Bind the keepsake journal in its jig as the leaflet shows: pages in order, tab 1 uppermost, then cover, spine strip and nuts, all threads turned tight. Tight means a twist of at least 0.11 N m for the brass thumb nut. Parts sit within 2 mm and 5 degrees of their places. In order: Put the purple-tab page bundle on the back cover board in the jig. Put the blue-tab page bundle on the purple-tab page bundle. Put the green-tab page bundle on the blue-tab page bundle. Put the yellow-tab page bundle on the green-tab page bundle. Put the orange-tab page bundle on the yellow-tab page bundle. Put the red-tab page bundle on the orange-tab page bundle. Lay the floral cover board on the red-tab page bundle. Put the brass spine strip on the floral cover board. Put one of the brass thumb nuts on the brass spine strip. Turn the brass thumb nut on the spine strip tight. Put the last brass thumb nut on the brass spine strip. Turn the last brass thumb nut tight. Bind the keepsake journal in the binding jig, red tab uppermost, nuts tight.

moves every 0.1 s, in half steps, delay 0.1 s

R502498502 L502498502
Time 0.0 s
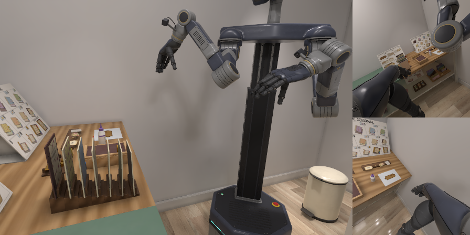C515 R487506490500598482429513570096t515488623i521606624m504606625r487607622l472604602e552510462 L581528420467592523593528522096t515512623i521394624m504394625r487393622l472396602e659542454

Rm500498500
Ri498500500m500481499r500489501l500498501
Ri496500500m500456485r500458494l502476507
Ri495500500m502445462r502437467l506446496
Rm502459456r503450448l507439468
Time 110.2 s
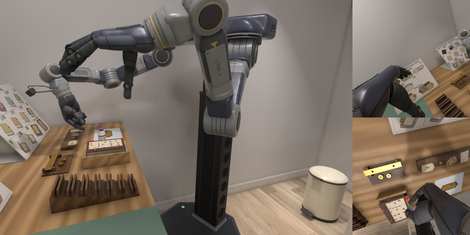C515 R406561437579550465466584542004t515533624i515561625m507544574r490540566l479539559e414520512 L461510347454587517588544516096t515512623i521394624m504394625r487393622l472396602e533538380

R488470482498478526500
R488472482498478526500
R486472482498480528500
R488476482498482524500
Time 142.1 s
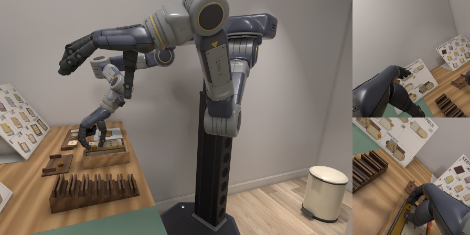C515 R426574416500600501415501448025t515527625i523567625m507566626r490540565l479539559e411505494 L461510347453587517588544516096t515512623i521394624m504394625r487393622l472396602e533537380

R502498502498394500500e489432572
R502498500498416500500
R500496500498442500500
R500498500498454500500
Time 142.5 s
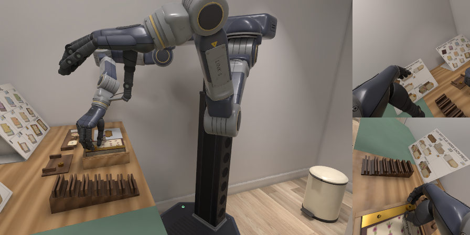C515 R426574416500600501468501405025t515527625i523567625m507566626r490540566l479540559e408492508 L461510347454587517588544516096t515512623i521394624m504394625r487393622l472396602e533537380

R500498502498456500500
R500498502500456500500e506446476
R498496500500460500500e502484492
R500498498498464500500
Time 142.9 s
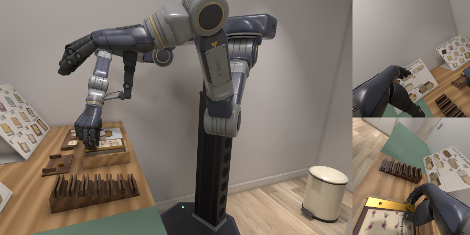C515 R425574417500600501501501400025t515527625i523567625m507566626r490540566l479540559e409480506 L461510347454587517588544516096t515512623i521394624m504394625r487393622l472396602e533537380

R502500500498464500500e494570536
R502500504500462500500e498588532
R502498504500462502500e504588524
R502498502500456502500e508588510
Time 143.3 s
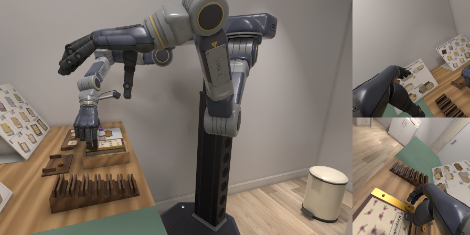C515 R425574416500600500528500404025t515527625i523567625m507566626r490540566l479540559e408491512 L461510347454587517588544516096t515512623i521394624m504394625r487393622l472396602e533537380

R500500500502434502500e514598484
R502502502502412500500
R502500502500400500500
R502500500500392500500e507500396
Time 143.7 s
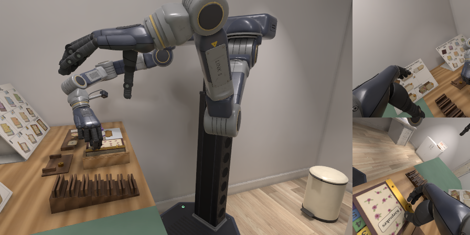C515 R425574417500600500574500433025t515527625i523567625m507566626r490540566l479540559e410510509 L461510347454587517588544516096t515512623i521394624m504394625r487393622l472396602e533537380

R504500500502390502500
R504498500500390502500e521474376
R504498500500390502500
R502496500500394502500e541474390
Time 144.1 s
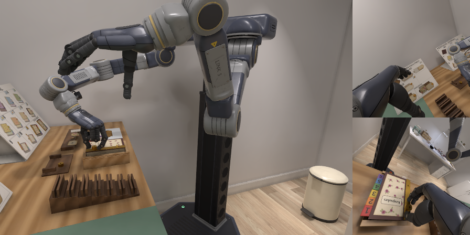C515 R425574416501600499600499508025t515527625i523567625m507566626r490540566l479540559e413509486 L461510346454587517588544516096t515512623i521394624m504394625r487393622l472396602e533537380

R502498500502430502500
R500498500502474504500
hold
hold
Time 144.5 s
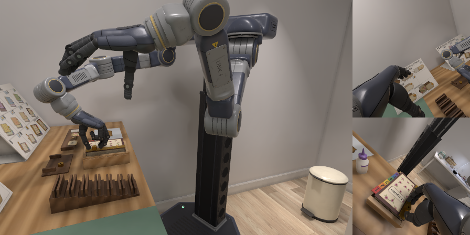C515 R426574416501600500588499548025t515527625i523567625m507566626r490540566l479540559e418505472 L461510346453587517588544516096t515512623i521394624m504394625r487393622l472396602e533537380

hold
hold
R502498502t500506500i500495500m500494500
hold
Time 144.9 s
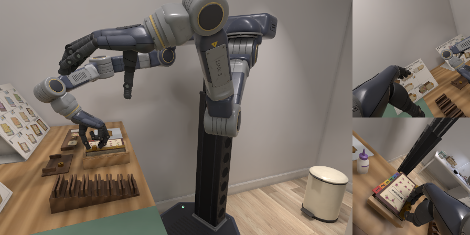C515 R425574416500600500588500547024t515527625i523567625m507566626r490540566l479540559e418505471 L461510347454587517588544516096t515512623i521394624m504394625r487393622l472396602e533537380

Rt500506500i500495500m500494500
Rt500501500i500495500m500494500
Ri500495500m500494500
Ri500494500m500494500
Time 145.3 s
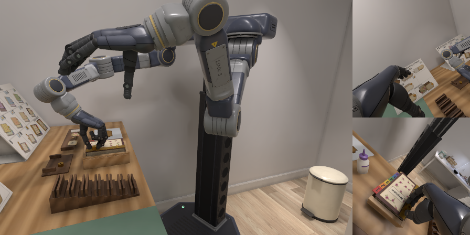C515 R425574416500600500588500547014t515531625i523561626m507559626r490540566l479540559e418505472 L461510347454587517588544516096t515512623i521394624m504394625r487393622l472396602e533537380

Rt501503499i500498500m499498499
Rt501510497i500497498m499496497r500500499
Rt502517495i499495497m499493496r500500497l500500497
Rt502520494i498492497m499491496
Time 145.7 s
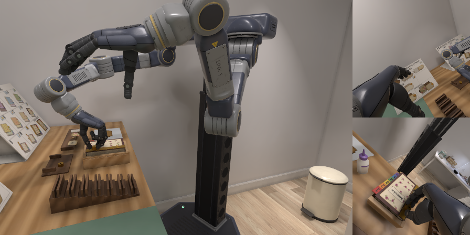C515 R425574416500600500588500547010t515532625i524558625m506557626r490540566l479540559e418505472 L461510347454587517588544516096t515512623i521394624m504394625r487393622l472396602e533537380

R502498502500520500500m500491496r500500497
R502498502500564500500r500500497l501500498e475506552
R500498504498598500500l501501498
R498498506498608500500r500500497l501501498e467520612
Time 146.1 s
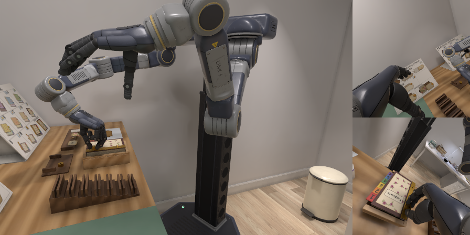C515 R426574416500600501596500527009t515533624i524558625m507557626r490540562l479540556e416506477 L461510346453587517588544516096t515512623i521394624m504394625r487393622l472396602e533537380

R498498504498610498500r500500497l500500498e477516616
R500498504498610498500
R500498504498606500500m499490495r500501497l500500498e491498598
R500498502498596500500
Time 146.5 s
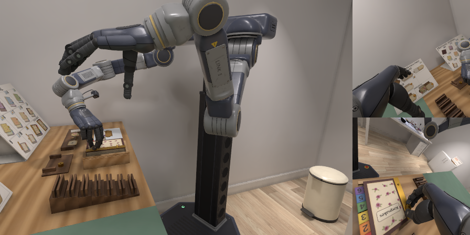C515 R425574416500600500580500440009t515534624i524558626m507557626r490540559l479540553e410509501 L461510347454587517588544516096t515512623i521394624m504394625r487393622l472396602e533537380

R500496502498586500500e491450550
R502496502498570500500r499501499l500501499
R502498502500554500500
R502498502500546500500t501515495m499491496r499501499e496448490
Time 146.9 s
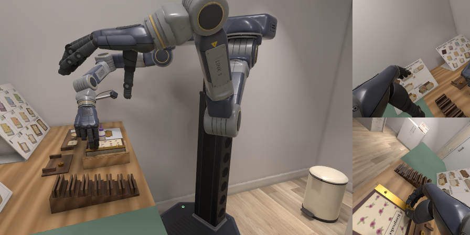C515 R425574416500600500533500405009t515534624i524558626m507557626r490542557l479541552e409500513 L461510347454587517588544516096t515512623i521394624m504394625r487393622l472396602e533537380

R502498502498542500500t501514496i499493497r500501499l500501499e496432478 Le502496502
R502498502498542500500t501512496m499492496e498428472
R504498502500544498500
R506498502500546498500t501514496r500501500
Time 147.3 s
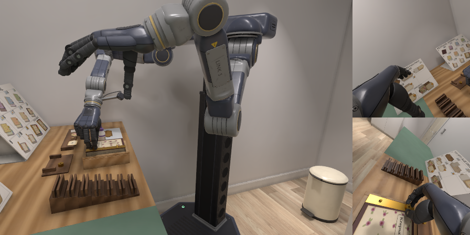C515 R425574416499600500501500400009t515533625i524558625m507557626r490542556l478542551e408486510 L461510347454587517588544516096t515512623i521394624m504394625r487393622l472396602e533537380

R504498502500548498500e498544504
R502498502500550500500t502516495i498493498m499491496
R502498502500558500500t502517494i498492497m499490495
R502498500500582500500e504564464
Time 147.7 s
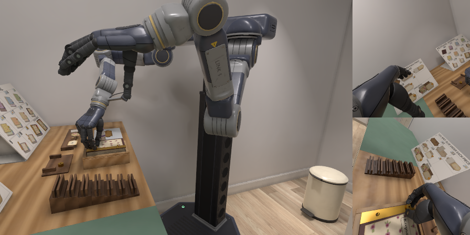C515 R426574416500600500470500405009t514533625i524558625m506557626r490543556l478542551e408493510 L461510347454587517588544516096t515512623i521394624m504394625r487393622l472396602e533538380

R502498500500602500500
R502498500500610500500i498491497e517558408
R500498500502610500500
R502498500502610500500e535548398
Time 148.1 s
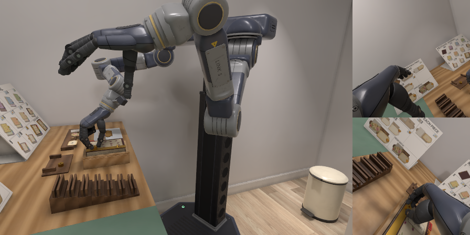C515 R425574416501600499416500446009t514534624i524558625m506557625r490543556l478542551e410507499 L461510347454587517588544516096t515512623i521394624m504394625r487393622l472396602e533537380

R504500504502598500500
R504500504502556500500
R504500504502518500500
R502498504
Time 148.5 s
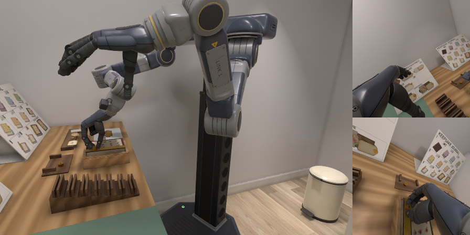C515 R425574416500600500400500509009t514533624i523558625m506557625r490543556l478542551e416516483 L461510346454587517588544516096t515512623i521394624m504394625r487393622l472396602e533537380

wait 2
Rt502516495i499492497m500492496
Rt501507498i499496499m500496499
Rt500499500i500501500m500501500
Rt500498500i500502500m500502500
Rt500497500i500503500m500503500
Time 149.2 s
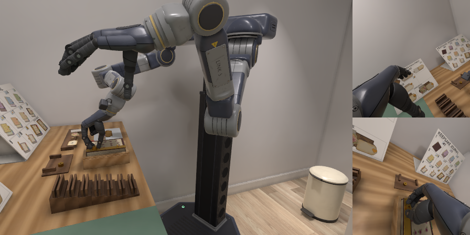C515 R426574416500600500400500509012t514532625i524559626m506558626r490543556l478542551e417516482 L461510346454587517588544516096t515512623i521394624m504394625r487393622l472396602e533537380

Rt500497500i500504500m500503500
Rt500495500i500506500m500507500r500499502l500499501
Rt501497500r500498506l501498505
Rr500499504l500498504
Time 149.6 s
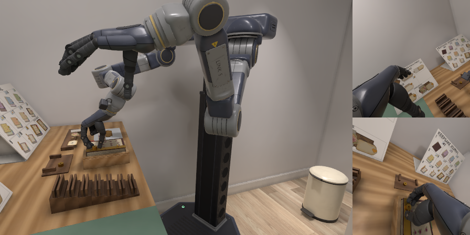C515 R426574416500600500400500509019t514528625i524563626m506562626r490543556l478542551e417516482 L461510347454587517588544516096t515512623i521394624m504394625r487393622l472396602e533537380

Rr500497504l501498504
Rr500498504l500499504
R500500502500468500500l501499504e486482522
R500498500500422500500l500500503
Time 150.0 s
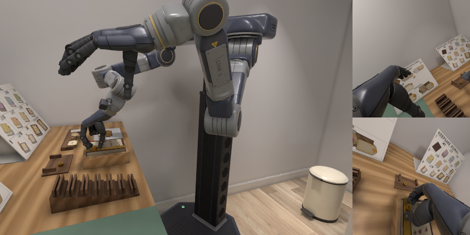C515 R426574416500600500400500509024t515527625i524566626m506566626r490540562l478539556e417516482 L461510347454587517588544516096t515512623i521394624m504394625r487393622l472396602e533537380

R500496502500398500500r500500502e465456586
R502498504500390500500r500501501e469448596
R502498504500390500500r500501501
R502498502498390500500e487438580
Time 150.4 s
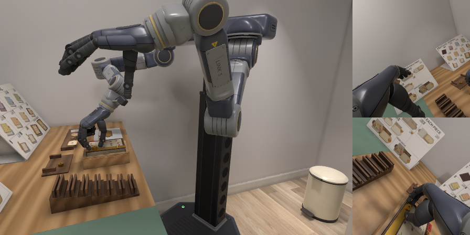C515 R426574416500600501423501436024t515527625i524566626m506566626r490540565l478539559e410507498 L461510347454587517588544516096t515512623i521394624m504394625r487393622l472396602e533538380

R502498502498406500500
R500496502498432500500
R500496500498446500500e498438500 Le500500500
R500498500498448500500
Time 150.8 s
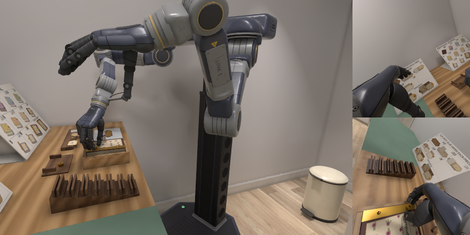C515 R426574417500600501476501403024t515527625i524566626m506566626r490540566l478539559e408494510 L461510347454587517588544516096t515512623i521394624m504394625r487393622l472396602e533537380

R500498500498452500500
R498496498498458500500e502482490
R498498500500460500500e498544516
R502500502500460500500e498582532 Le498500498
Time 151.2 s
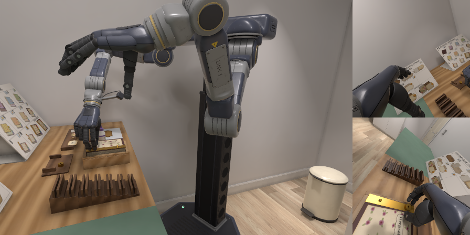C515 R425574416500600500507500400024t515527625i524566626m506566626r490540566l478539559e408482508 L461510347454587517588544516096t515512623i521394624m504394625r487393622l472396602e533538380

R502498502500458500500e502592528
R502498502500454500500e508590516
R502500502500436502500e514598492
R502502502500416502500
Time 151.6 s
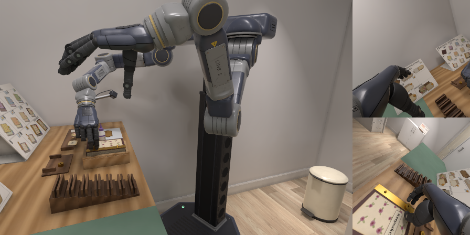C515 R425574416500600500538500407024t515527625i524566626m506566626r490540566l478539559e409500513 L461510347454587517588544516096t515512623i521394624m504394625r487393622l472396602e533537380

R502502502502402500500
R502500500502394500500
R504498500500390502500e511490384
R506498500500390502500
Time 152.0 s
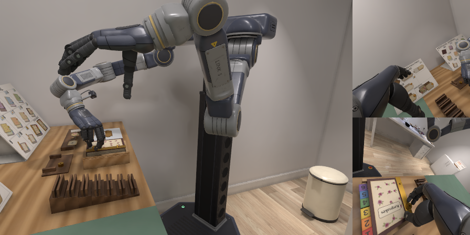C515 R425574416500600500589500454024t515527625i524566626m506566626r490540566l478539559e411511500 L461510347454587517588544516096t515512623i521394624m504394625r487393622l472396602e533537380

R504498500500390502500e529468376
R502498502502390502500
R500496500502422504500
R500498500500466502500
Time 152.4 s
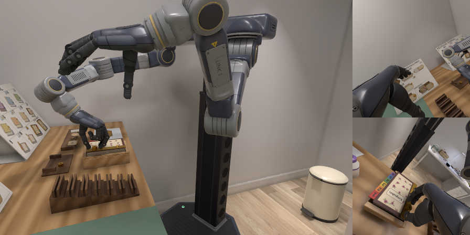C515 R426574416501600500591499541024t515527625i524566626m506566626r490540566l478539559e417506476 L461510346454587517588544516096t515512623i521394624m504394625r487393622l472396602e533537380

R498498502500492502500
hold
hold
hold
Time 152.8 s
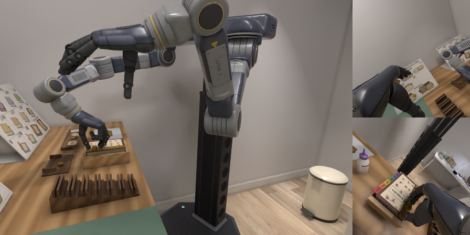C515 R425574416501600500588499548024t515527625i524566626m506566626r490540566l478539559e418506472 L461510347454587517588544516096t515512623i521394624m504394625r487393622l472396602e533537380

Rt500506500i500494500m500494500
hold
Ri500494500m500494500
Rt500505500i500494500m500494499
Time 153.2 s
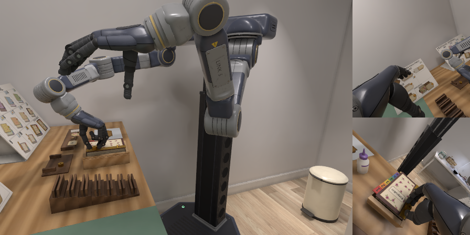C515 R426574416500600500588500548015t515531625i524561626m506561626r490540566l478539559e418506471 L461510346454587517588544516096t515512623i521394624m504394625r487393622l472396602e533537380

Rt500500499i500494500m500494500
Rt500502499i500498499m500498499
Rt501509497i499496498m500496497r500500499l501500499
Rt502517495i498495497m500494496r500500497l501500497
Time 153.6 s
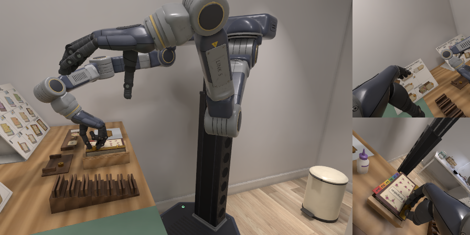C515 R426574416500600500588500548012t515531624i524557626m506558626r490540566l478539559e418506471 L461510347454587517588544516096t515512623i521394624m504394625r487393622l472396602e533537380

R502498502500514500500t502519494i498492497m500492496
R502498504500556500500r500500497l501500497e478504546
R500498504500592500500r500500497l501501498
R498498504498606500500l501501498e467518608
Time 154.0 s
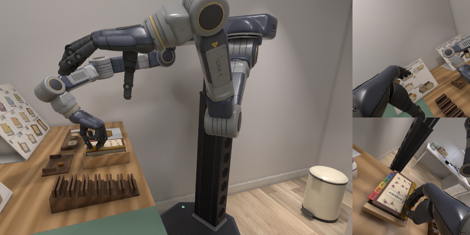C515 R426574416500600500595500531009t515534624i524557625m507558625r490540563l479539556e416506476 L461510346454587517588544516096t515512623i521394624m504394625r487393622l472396602e533538380

R500498504498610500500r500500497l500500498
R500498504498612500500e483510614
R500498502498608498500r500501497l500500498
R500496502498598498500e495488584
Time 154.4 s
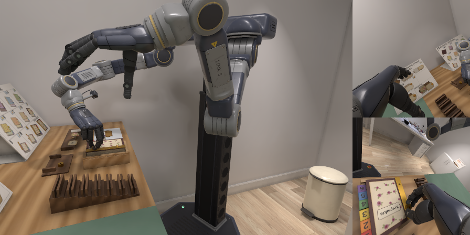C515 R425574416499600501588501452009t515534624i524558625m507558625r490540559l479540554e410509500 L461510347454587517588544516096t515512623i521394624m504394625r487393622l472396602e533537380

R502496500498590500500e491456556
R502498500498574500500t502516495m499491496r499501499l500501499e490438530
R502498502498558500500
R502496500498548500500
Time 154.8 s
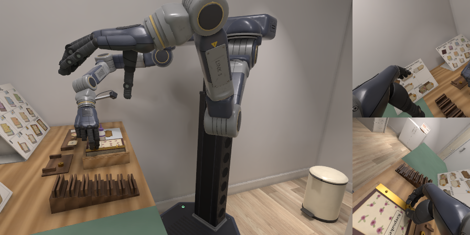C515 R425574416500600501534501406009t515534624i524558625m506559625r490541557l479540552e409501513 L461510347454587517588544516096t515512623i521394624m504394625r487393622l472396602e533538380

R502496500500544500500r500501499l500501499e496442484
R502496500500544498500e498436474
R504498502500546498500
R504498502500548500500
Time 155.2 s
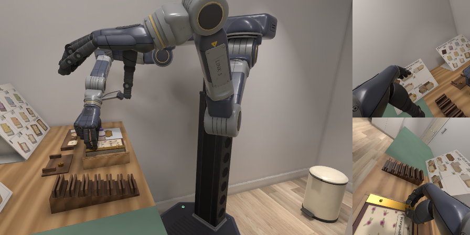C515 R425574417500600501501501400009t515534624i524558625m506558625r490542556l478542551e408488510 L461510347454587517588544516096t515512623i521394624m504394625r487393622l472396602e533537380

R504498502498550500500
R500498502498552500500
R500498502500560500500e502556488
R502498500500582500500
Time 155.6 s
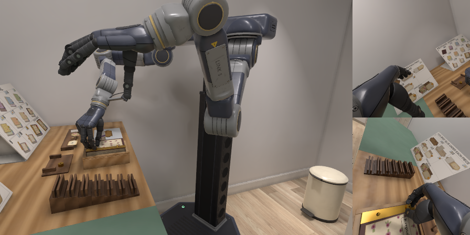C515 R425574417500600500463500407009t515534624i524558625m506558625r490542556l478542551e408495511 L461510347454587517588544516096t515512623i521394624m504394625r487393622l472396602e533537380

R502500500500602500500e511564430
R500500500500610500500
R500498500500612500500e527550396
R502498500502612500500
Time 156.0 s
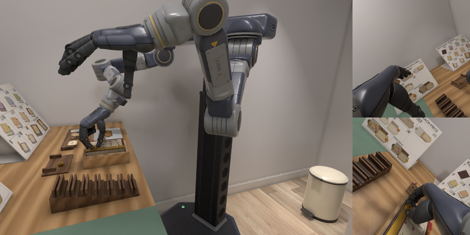C515 R425574416500600499410500457009t515534624i524558625m506558625r490542556l478542551e410508499 L461510347454587517588544516096t515512623i521394624m504394625r487393622l472396602e533537380

R502500502502594500500
R504500502502550500500e520518456
R502500504502516500500
hold
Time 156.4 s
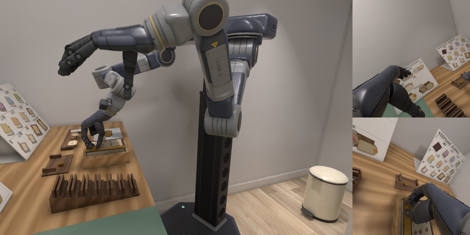C515 R426574416500600500400500509009t515534624i524557625m506558625r490542556l478542551e417516483 L461510346454587517588544516096t515512623i521394624m504394625r487393622l472396602e533537380

R502498504
hold
hold
Rt501510497i499495498m500495498
Rt500502500i500499500m500499500
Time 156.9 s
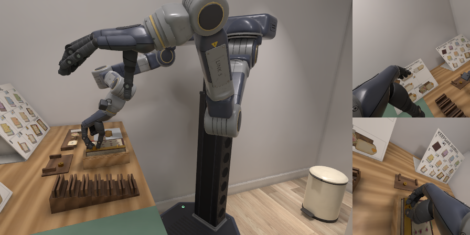C515 R426574416500600500401500510009t515534624i524558625m506558625r490542556l478542551e417516482 L461510346454587517588544516096t515512623i521394624m504394625r487393622l472396602e533537380

Rt500499500i500501500m500501500
Rt500498500i500502500m500502500
Rt500497499i500503499m500503499
Rt500494500i500507500m500507500r500499501l500499501
Rt500496500m500506500r500497503
Rr500499506l501498505
